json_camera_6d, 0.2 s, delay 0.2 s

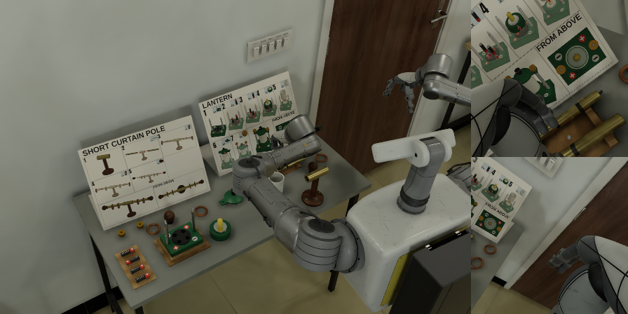R 581 -195 1839, -1 73 68, -44 -62 65, 104, tips 9 -10 133, 26 112 135, 6 113 135, -11 43 71. L 190 -7 2000, 2 78 63, 53 52 -67, 33, tips 14 -26 135, 26 -75 135, 7 -76 135, -11 -43 72. Base. Camera 1441, 1 -73 -68
{"right": {"position": [0.581, -0.195, 1.839], "rotation": [-0.898, 0.293, -0.330, -0.441, -0.617, 0.652], "gripper": 0.104, "thumb": [0.009, -0.010, 0.133], "index": [0.026, 0.112, 0.135], "middle": [0.006, 0.113, 0.135], "ring": [-0.011, 0.043, 0.071]}, "left": {"position": [0.190, -0.007, 2.000], "rotation": [0.847, -0.349, 0.400, 0.530, 0.521, -0.669], "gripper": 0.033, "thumb": [0.014, -0.026, 0.135], "index": [0.026, -0.075, 0.135], "middle": [0.007, -0.076, 0.135], "ring": [-0.011, -0.043, 0.072]}, "base": [0.000, 0.000, 0.000]}

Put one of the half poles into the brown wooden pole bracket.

{"right": {"position": [0.581, -0.195, 1.840], "rotation": [-0.898, 0.293, -0.329, -0.441, -0.617, 0.652], "gripper": 0.104, "thumb": [0.009, -0.010, 0.133], "index": [0.026, 0.112, 0.135], "middle": [0.007, 0.113, 0.135], "ring": [-0.011, 0.044, 0.072]}, "left": {"position": [0.192, 0.009, 2.012], "rotation": [0.847, -0.355, 0.395, 0.530, 0.520, -0.670], "gripper": 0.033, "thumb": [0.015, -0.026, 0.134], "index": [0.026, -0.075, 0.135], "middle": [0.007, -0.076, 0.135], "ring": [-0.012, -0.043, 0.071]}, "base": [0.000, 0.000, -0.001]}
